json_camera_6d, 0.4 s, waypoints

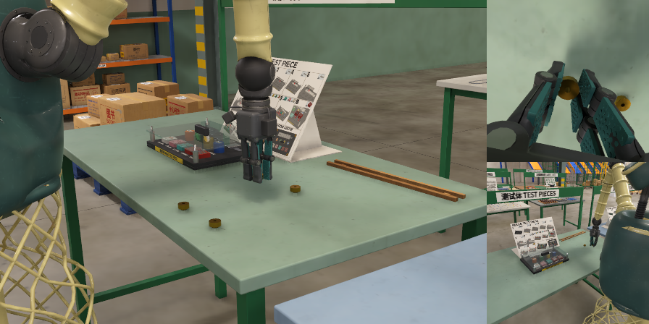R 33 23 1361, 3 96 27, 70 -22 68, 20. Base. Camera 466, -3 -96 -27
{"arm": {"position": [0.033, 0.023, 1.361], "rotation": [-0.716, -0.171, 0.677, 0.698, -0.215, 0.683], "gripper": 0.020}, "base": [0.000, 0.000, 0.000]}

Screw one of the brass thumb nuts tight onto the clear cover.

{"arm": {"position": [-0.005, -0.028, 1.450], "rotation": [-0.959, -0.050, 0.280, 0.283, -0.273, 0.920], "gripper": 0.000}, "base": [0.000, 0.000, 0.000]}
